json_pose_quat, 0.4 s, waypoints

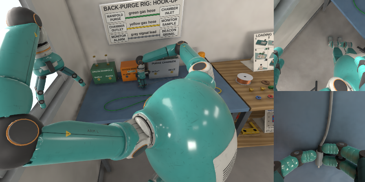R 530 -239 0, 2 6 -100, -97 26 0, 8, tips 0 -13 130, 12 12 130, -12 11 131. L 280 339 426, 0 0 -100, 0 -100 0, 126, tips 0 75 145, 12 -74 147, -12 -74 147. Base. Camera -218 387 723, 62 -48 -62, -67 -74 -10
{"right": {"position": [0.530, -0.239, 0.000], "rotation": [0.025, -0.610, 0.792, 0.018], "gripper": 0.008, "thumb": [0.000, -0.013, 0.130], "index": [0.012, 0.012, 0.130], "middle": [-0.012, 0.011, 0.131]}, "left": {"position": [0.280, 0.339, 0.426], "rotation": [0.000, 1.000, 0.000, 0.000], "gripper": 0.126, "thumb": [0.000, 0.075, 0.145], "index": [0.012, -0.074, 0.147], "middle": [-0.012, -0.074, 0.147]}, "base": [0.000, 0.000, 0.000]}

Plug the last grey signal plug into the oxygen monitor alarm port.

{"right": {"position": [0.530, -0.239, -0.001], "gripper": 0.000, "thumb": [0.000, 0.000, 0.121], "index": [0.012, 0.001, 0.124], "middle": [-0.012, -0.001, 0.124]}, "left": {"position": [0.280, 0.338, 0.426]}}
